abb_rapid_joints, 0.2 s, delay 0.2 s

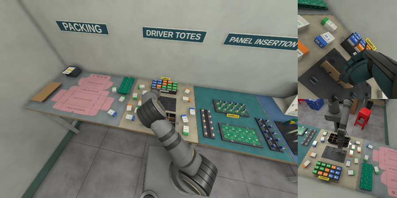R joints -56 57 -43 92 52 14 -5, 572 184 62, 0 0 -100, 100 -7 0, 14, tips 12 26 104, 17 53 106, 3 53 105. Torso joints 540. Base. Camera 15 168 752, 62 7 -78, 12 -99 0
MoveAbsJ [-56.2,57.1,-43.4,92.0,51.5,14.2,-5.0], vmax, fine, tool0;
g_MoveTo 13.8;
Set_thumb [12.3,26.3,104.3];
Set_index [17.2,52.8,105.7];
Set_middle [3.1,52.7,105.1];
Set_torso [539.9];
Set_base [0.0,0.0,0.0];

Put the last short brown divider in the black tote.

MoveAbsJ [-53.5,59.0,-39.2,91.6,53.0,10.2,-6.1], vmax, fine, tool0;
g_MoveTo 10.9;
Set_thumb [12.3,28.3,104.3];
Set_index [18.2,48.8,105.7];
Set_middle [3.1,50.7,105.1];
